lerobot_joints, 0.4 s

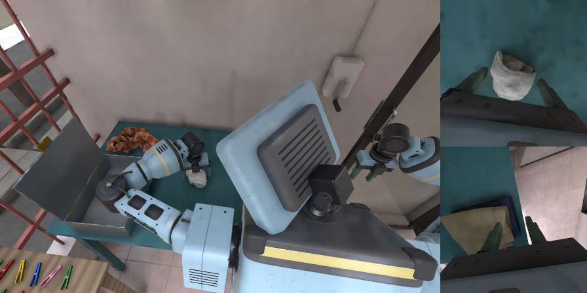R joints 131 57 -67 122 106 -110 67, 428 -263 903, 0 0 -100, 2 -100 0, 49. L joints 114 77 -76 121 88 -92 63, 441 376 758, 0 -1 -100, 32 -95 1, 106. Torso joints 232. Base. Camera -107 202 1569, 67 8 -74, 14 -99 2
{"right_j1.pos": 131.3, "right_j2.pos": 57.5, "right_j3.pos": -67.0, "right_j4.pos": 122.2, "right_j5.pos": 106.5, "right_j6.pos": -110.4, "right_j7.pos": 67.3, "right_grip.pos": 45, "left_j1.pos": 114.2, "left_j2.pos": 76.6, "left_j3.pos": -75.6, "left_j4.pos": 121.1, "left_j5.pos": 88.2, "left_j6.pos": -92.5, "left_j7.pos": 62.9, "left_grip.pos": 96, "t1.pos": 232.4, "forward.pos": 0.0, "left.pos": 0.0, "turn_left.pos": 0.0}

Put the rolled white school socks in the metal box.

{"right_j1.pos": 131.3, "right_j2.pos": 57.5, "right_j3.pos": -67.0, "right_j4.pos": 122.2, "right_j5.pos": 106.5, "right_j6.pos": -110.4, "right_j7.pos": 67.3, "right_grip.pos": 45, "left_j1.pos": 111.6, "left_j2.pos": 76.5, "left_j3.pos": -76.7, "left_j4.pos": 121.0, "left_j5.pos": 85.8, "left_j6.pos": -89.6, "left_j7.pos": 62.9, "left_grip.pos": 96, "t1.pos": 232.4, "forward.pos": -0.2, "left.pos": 0.2, "turn_left.pos": 0.0}
